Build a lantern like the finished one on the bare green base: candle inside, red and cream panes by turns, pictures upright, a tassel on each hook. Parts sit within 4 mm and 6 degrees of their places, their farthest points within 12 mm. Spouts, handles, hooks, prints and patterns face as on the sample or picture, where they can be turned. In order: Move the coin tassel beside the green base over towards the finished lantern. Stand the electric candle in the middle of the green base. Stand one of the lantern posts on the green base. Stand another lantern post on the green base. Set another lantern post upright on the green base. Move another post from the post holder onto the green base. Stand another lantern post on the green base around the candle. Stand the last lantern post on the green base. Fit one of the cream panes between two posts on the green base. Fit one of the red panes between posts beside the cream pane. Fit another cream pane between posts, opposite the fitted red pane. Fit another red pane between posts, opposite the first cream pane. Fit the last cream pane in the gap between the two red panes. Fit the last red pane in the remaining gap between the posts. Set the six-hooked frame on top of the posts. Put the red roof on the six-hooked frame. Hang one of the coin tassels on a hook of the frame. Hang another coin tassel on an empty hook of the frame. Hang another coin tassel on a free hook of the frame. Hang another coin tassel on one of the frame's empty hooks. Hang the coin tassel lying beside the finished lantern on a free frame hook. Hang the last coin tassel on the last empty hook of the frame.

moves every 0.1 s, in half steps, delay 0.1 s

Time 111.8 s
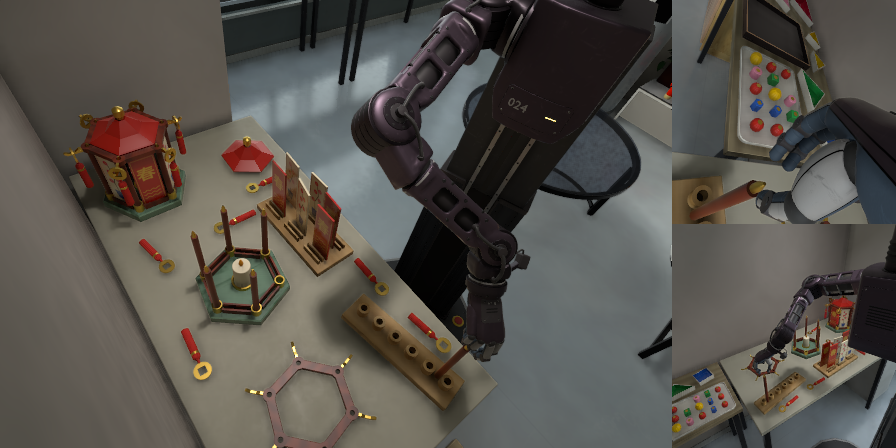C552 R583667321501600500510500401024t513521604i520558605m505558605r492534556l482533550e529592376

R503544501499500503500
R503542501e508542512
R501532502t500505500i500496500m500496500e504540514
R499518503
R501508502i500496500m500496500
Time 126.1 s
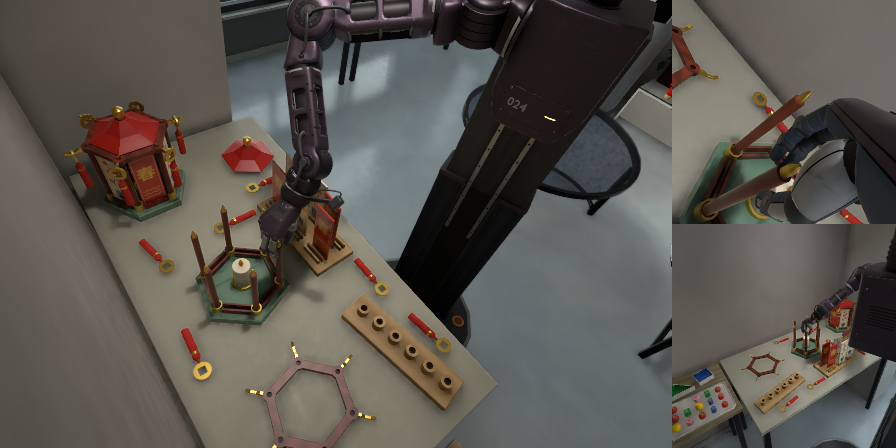C552 R489676373500600500433500426024t513521604i520558605m505558606r492534556l482533550e499588441

hold
R502500499
hold
R502500499502500499500
R499502496503500498500
R499504496503500498500t499504500i500496500m500494499
R501504497
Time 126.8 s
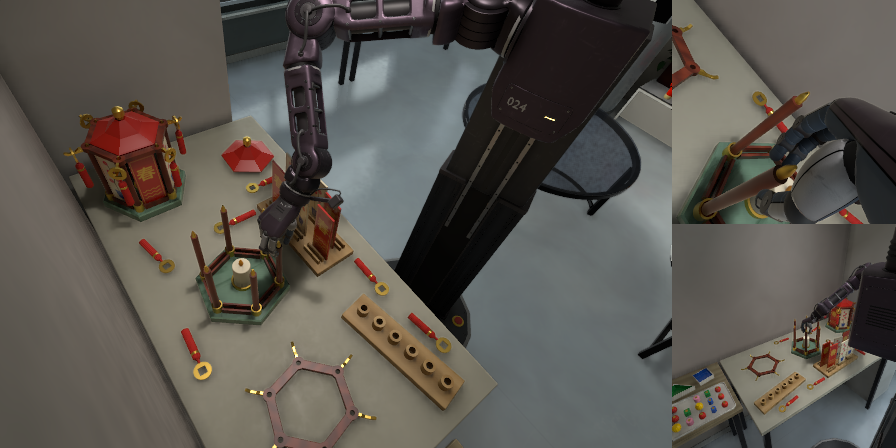C552 R489676373501600501433501426024t513521604i520558605m505558606r492534556l482533550e498587441

R502504499m500495500
Rt500503500i500496500m500496500
Rt500503500i500496500m500496500
Rt500503500i500496500m500495500
Rt500504500i500496500m500495500
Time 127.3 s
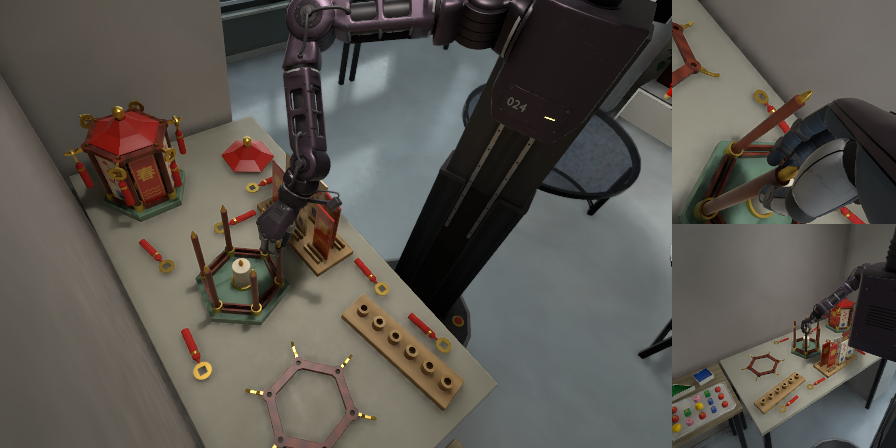C552 R488677373501600502433502426013t513526604i520552605m505550605r492534556l482533550e498587440

Rt500499500i500496500m500501500
Ri500496500
Ri500495500
Rt500504499i499499499m500497499
Rt501509498i499498498m500494498r500500498l501501499
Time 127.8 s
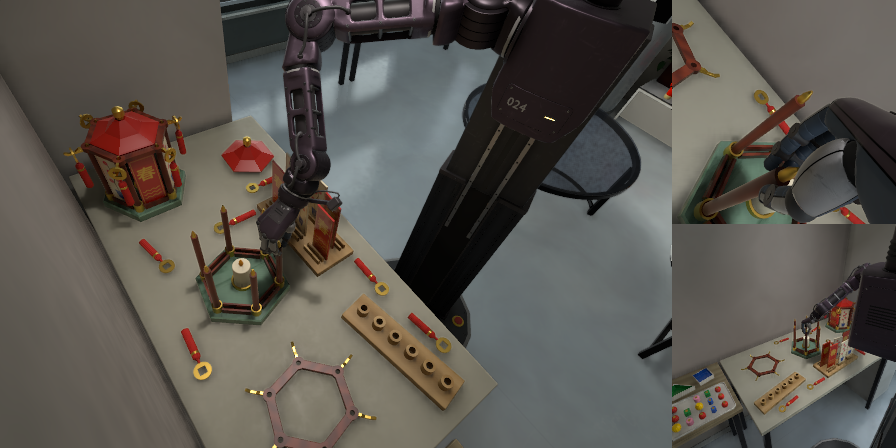C552 R488677373501600502433502426011t512525604i520547606m505550605r492534556l482533550e498587440

Rt501507499i499499499m500496499l501500498
Rt501507499i499498499r500500497
Rt501507498i499497499m500496498l500500498
Rt501508498i499496499m500495498r500500498l500500498
Rr500500498
Rr500500498l501501498
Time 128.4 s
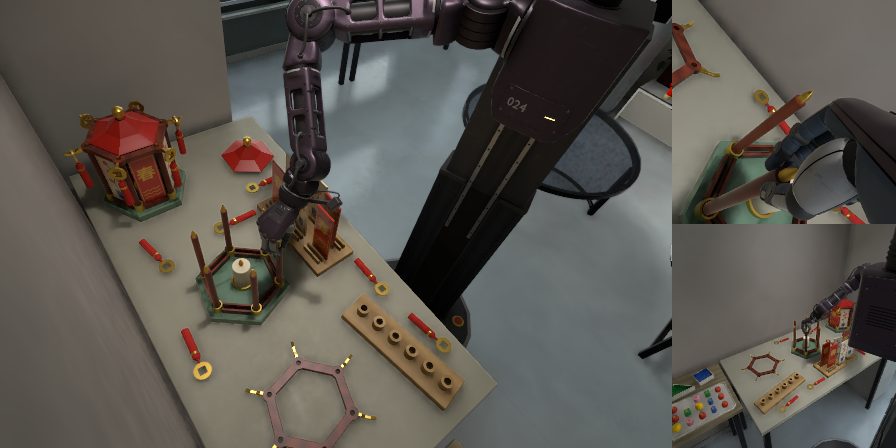C552 R488677373501600502433502425008t513527604i520547605m505549605r492534552l482533547e498587440

R504498502499500503500
R505500504498500504500t500508498r500500498l500501498
R505500504498500504500
R503500505498500504500
R503500505498500504500i500497499r500501498l500501499
hold
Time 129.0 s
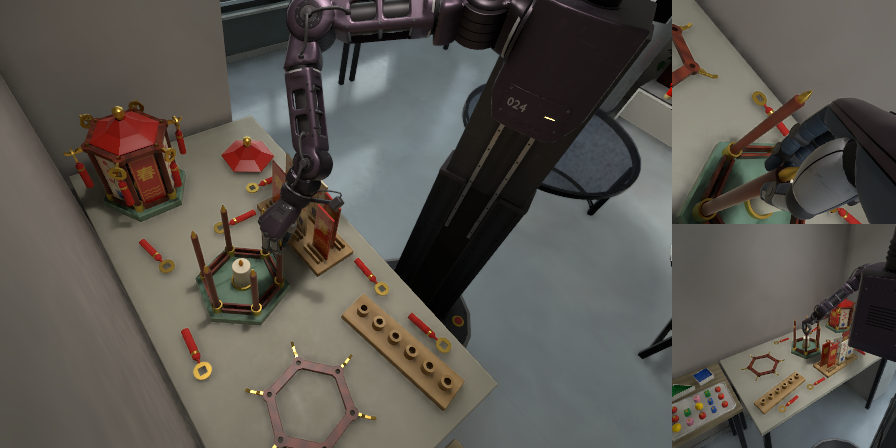C552 R489677373499600500433499425008t512528604i520547605m505549605r492534549l482534544e499588441

R503500501
hold
Rr499501499
hold
hold
R503502501
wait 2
R503500501t500506498i499498499m500496498
Rt500502500i500499500m500498500
Rt500499500i500501500m500501500
Rt500497500i500503500m500503500
Rt500495500i500505500m500505500
Rt500492500i501511500m500509500r500500501l500500502
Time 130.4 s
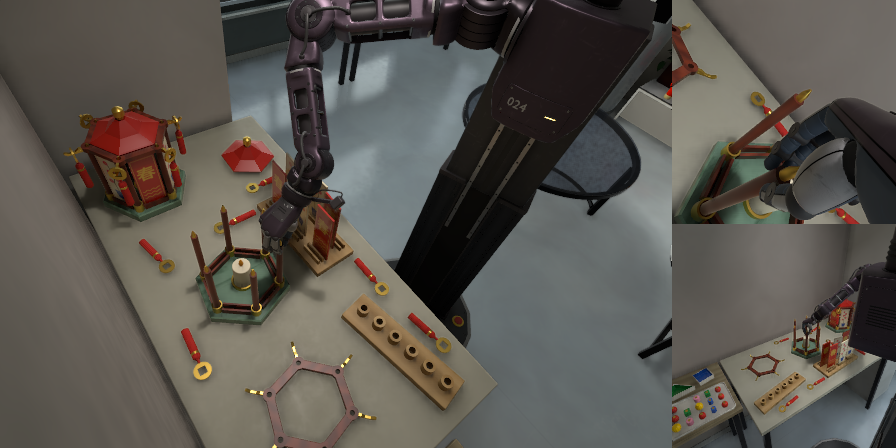C552 R489677374498600500433498425010t512526605i520548605m505551606r491536547l482535543e499588442

R502498499t500495500i500509500r500499505l500498504
Rm500504500r500500504l500499503
R502496499i499501500r500499502
R503488501r500500502l501499502
R503474501l501499503
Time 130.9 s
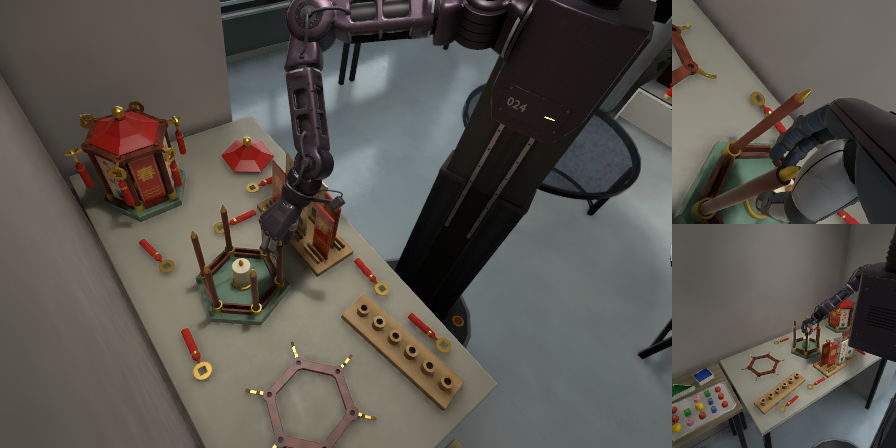C552 R489677374498600500433498425026t512520604i520559605m505559606r491535551l482534547e499588442

R503446505500502500500t500501500
R504424514501504502500t500502500i500499500m500498500r500499503
R512430543504510502500t501505499i500498500m500497499r500499502
R521456578508518504500t500501500i500499500m500498500r500499502
R528488602511524505500
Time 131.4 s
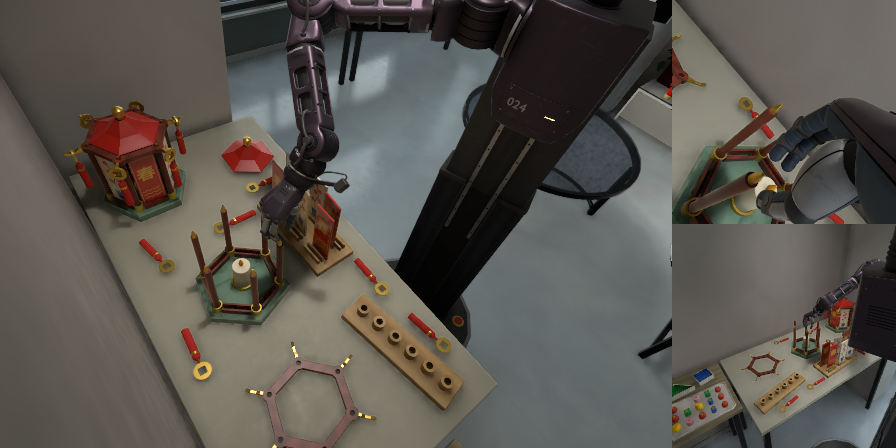C552 R489665376497600500432498427024t512521604i520558605m505558606r491534554l482533550e499582450

R532510611511526505500
R531520614511528505500
R530524612510528508500
R528524606510526508500
R527524598511524505500
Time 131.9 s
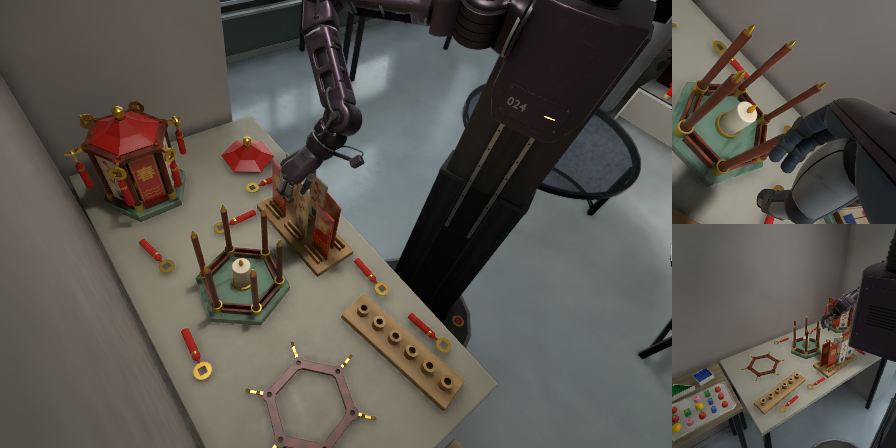C552 R496665405494599510417500445022t512522604i520557605m505556606r491533555l482533550e503581466

R520524569507518503500
R510526537504510502500
R503520512
R503510501
hold
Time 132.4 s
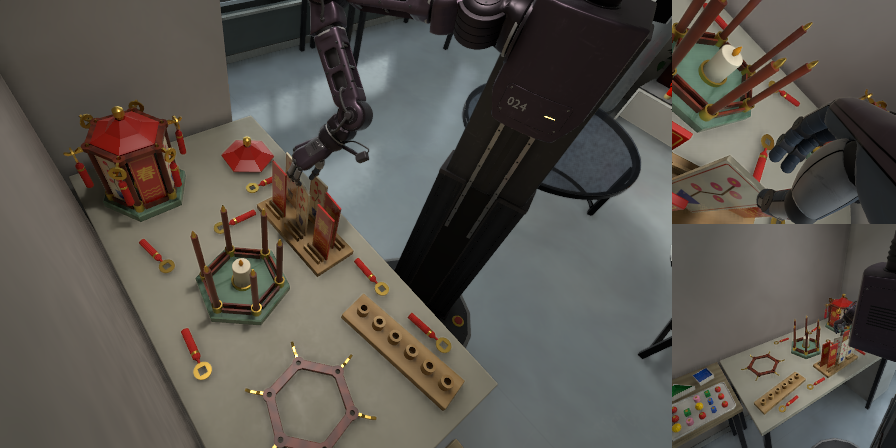C552 R500671420492598515410500456022t512522604i520557605m505556606r491533555l482533550e505581469

hold
hold
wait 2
R501500497
R499498496
hold
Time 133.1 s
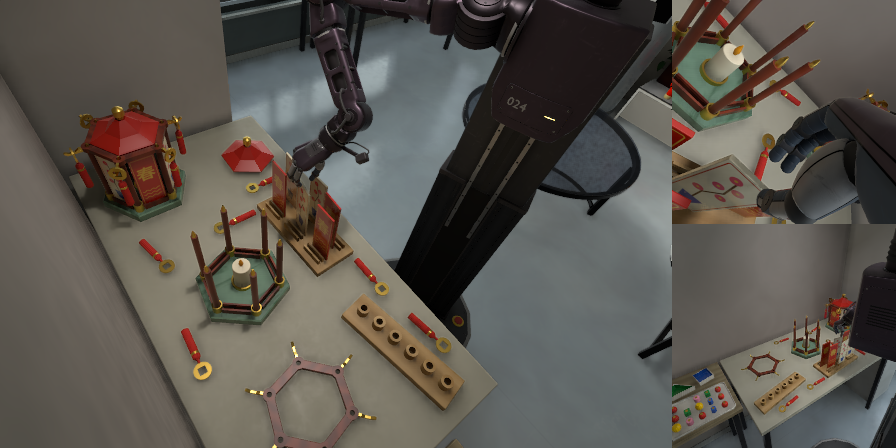C552 R500671420492598516410500456022t512522604i520557605m505556606r491533555l482533550e505582469

hold
R502500499
hold
R502504499
R502510499
R504520499
R504532499
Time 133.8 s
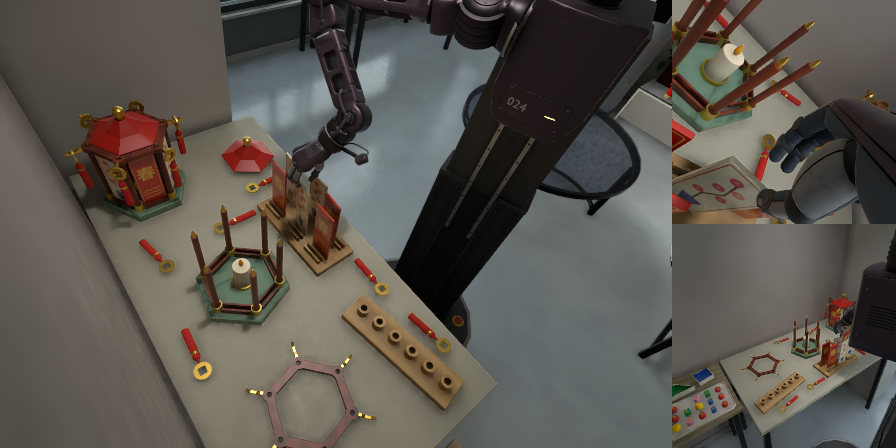C552 R500672420492598516410500456022t512522604i520557605m505556606r491533555l482533550e505582468

R504538499
R503532498
R503522498t500505500i500495500m500494500
R502510499
R502504499i500495500m500494499
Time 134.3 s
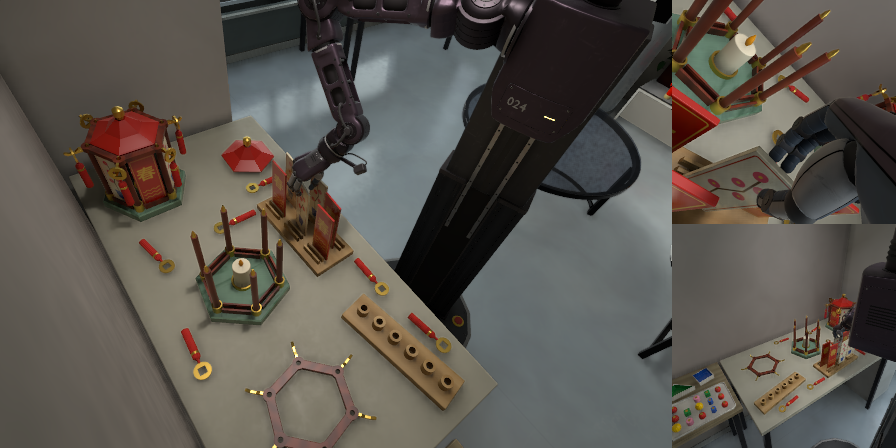C552 R500680420492598516410500456020t512523604i520556605m505555606r491533555l482533550e503586464

Rt500504500i500495500m500494499
R502500499t500504500i500495500m500494500
Rt500504500i500495500
Rt500505500i500494500m500495500
Rt500503500i500494500m500498500
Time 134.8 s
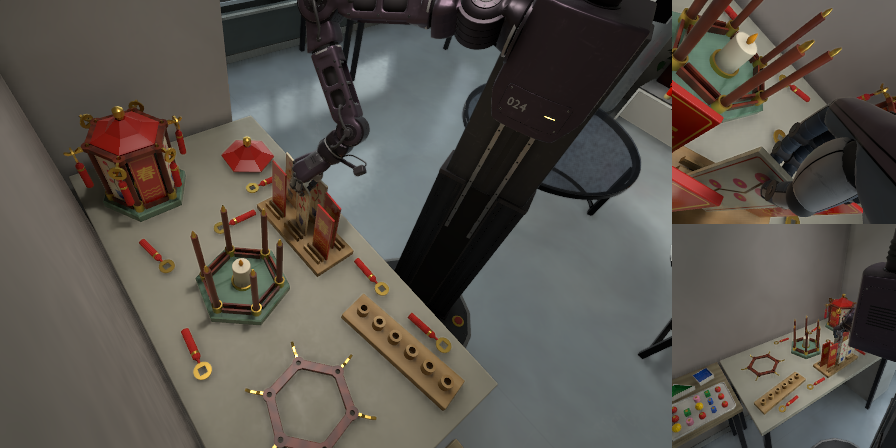C552 R500680420492598516410500456005t513529605i520548606m505546606r491533555l482533550e503587463

Rt500503499i500499499m500498499
Rt501508497i499498498m500497498r500501499l500500499
Rt501512496i498497498m499495497r500500497l500500498
Ri499496498l501500498
Ri499494498m499494497r500500498l501500498
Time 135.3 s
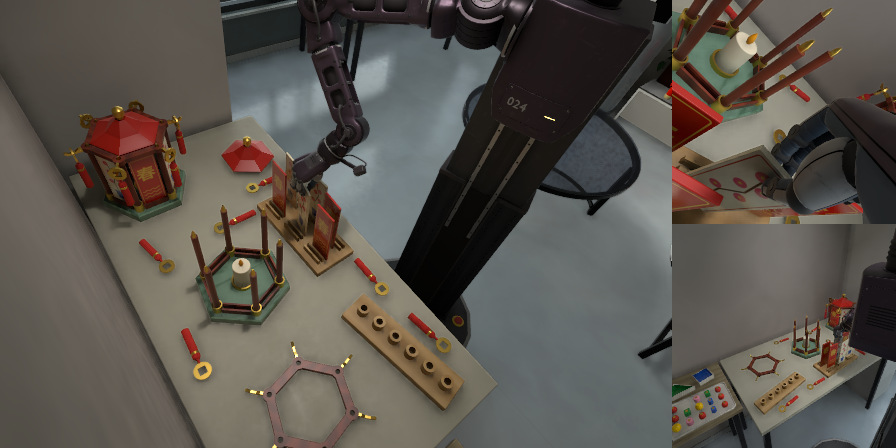C552 R500680420492598516410500456002t513531604i520546605m505545605r491534554l482533549e503587463

Rr500500498l501501498
Rr500500498
hold
Rr500500498l500500498
hold
R502488499
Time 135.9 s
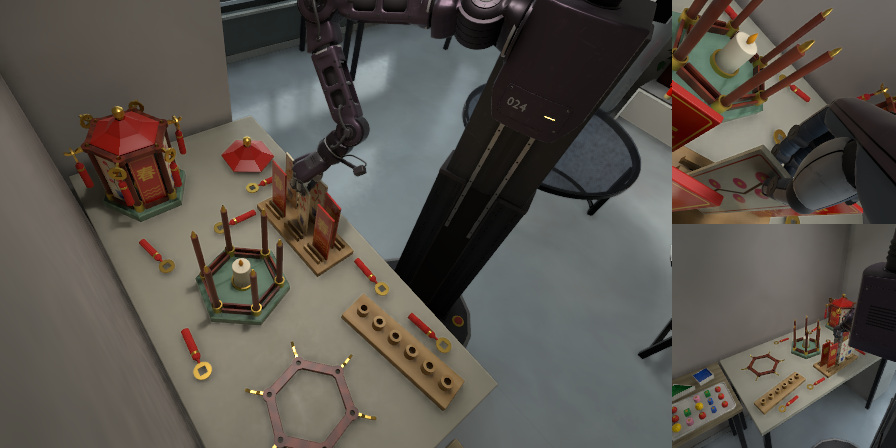C552 R500680420492598516410500456001t513531604i520545605m505544605r492534551l482534546e503587463

R502474499r500501498l500501498
R501452490500498500500
R496432476
R490430449500496500500
R484446422500494500500r500501499
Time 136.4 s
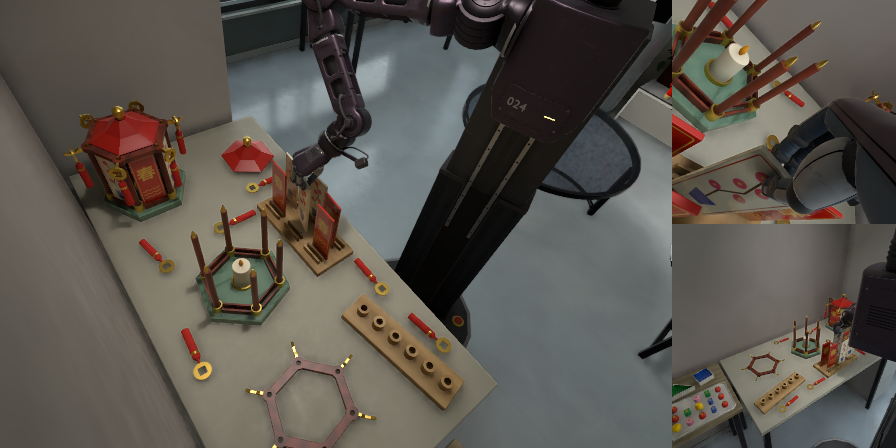C552 R500672418492598515411500455001t513531604i520545605m505544605r492534548l482535543e504583467

R478474399500492500500
R473498388500492500500e474518419
R468514399501492502500e477518416
R465518415501494502500e484514426
R463522438500496500500
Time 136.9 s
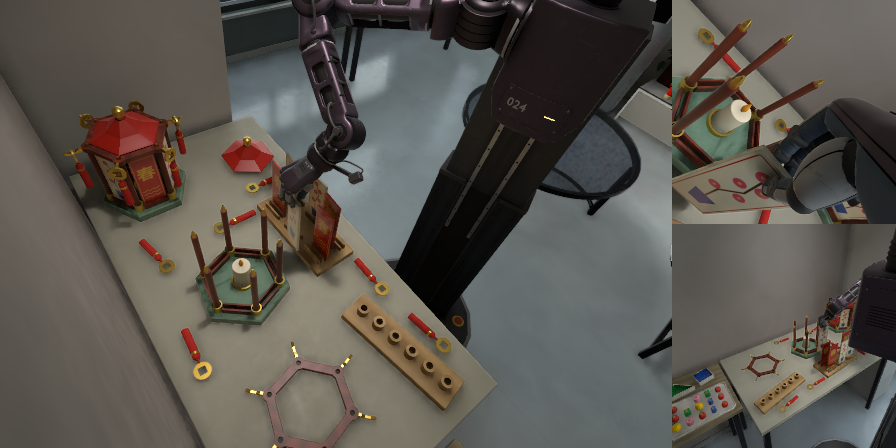C552 R495666398492598515413500450001t513531604i520545605m505544605r492535547l482535543e500585454

R462522454
R463520467
R471516478
R485510488
R495502496
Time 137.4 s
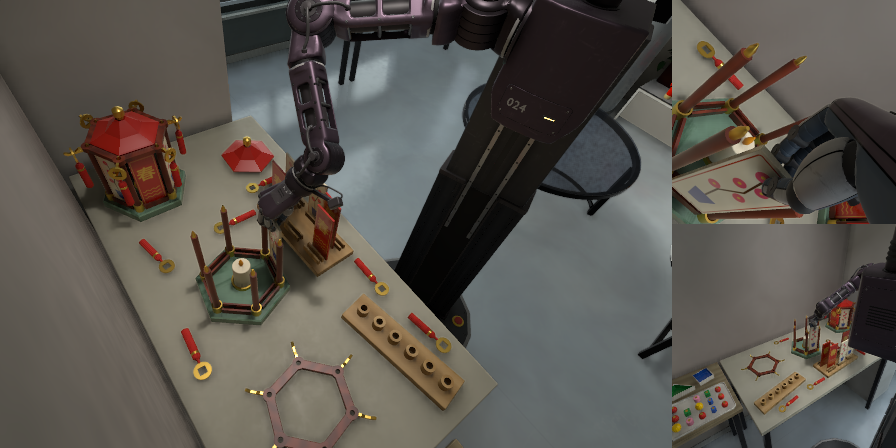C552 R484672384491598515414500448001t513531604i520545605m505544605r492535547l482535543e499588443

hold
hold
hold
hold
hold
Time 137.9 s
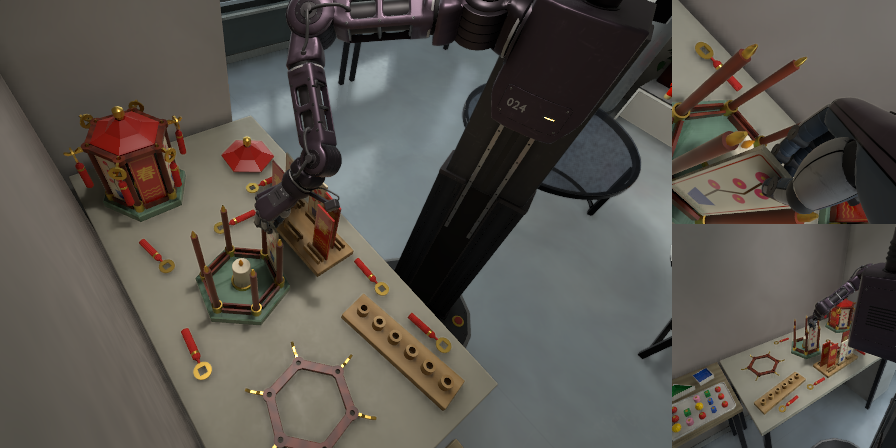C552 R483672384491598515414500448001t513531604i520545605m505544605r492535547l482535543e499588443

R503500501
R504500502
hold
R503498501
hold
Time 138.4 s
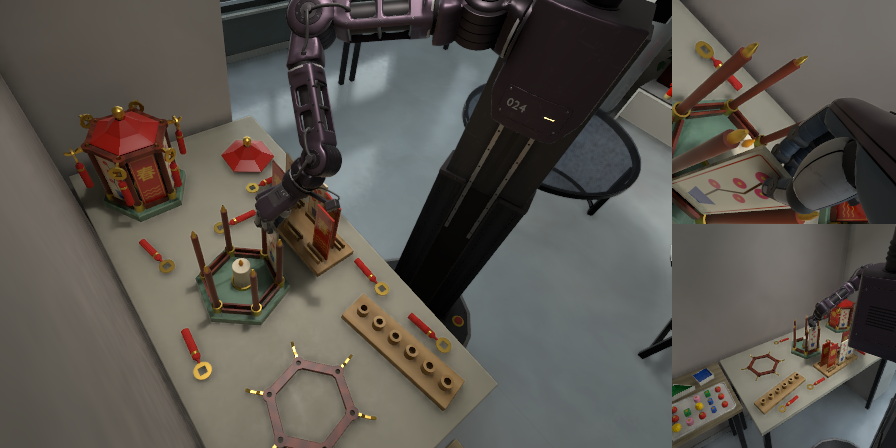C552 R483672384491598515414500448001t513531604i520545605m505544605r492535547l482535543e499588443

hold
R502498499
R501498497501500502500
R499500496
hold
